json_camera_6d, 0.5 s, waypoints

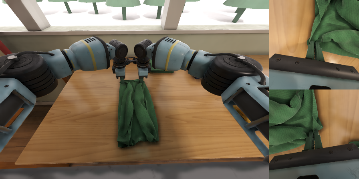R 43 -54 576, 0 65 76, -5 -76 64, 4. L -77 -53 577, 0 64 77, 6 77 -64, 4. Base. Head -1 50. Camera 421, 0 -65 -76
{"right": {"position": [0.043, -0.054, 0.576], "rotation": [-0.999, 0.042, -0.035, -0.054, -0.763, 0.644], "gripper": 0.004}, "left": {"position": [-0.077, -0.053, 0.577], "rotation": [0.998, -0.046, 0.039, 0.061, 0.766, -0.640], "gripper": 0.004}, "base": [0.000, 0.000, 0.000], "head": [-0.024, 0.866]}

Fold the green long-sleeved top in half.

{"right": {"position": [0.044, -0.054, 0.569], "rotation": [-0.999, 0.041, -0.036, -0.055, -0.757, 0.652], "gripper": 0.000}, "left": {"position": [-0.078, -0.053, 0.569], "rotation": [0.998, -0.049, 0.037, 0.062, 0.764, -0.643], "gripper": 0.000}, "base": [0.000, 0.000, 0.000], "head": [-0.024, 0.866]}
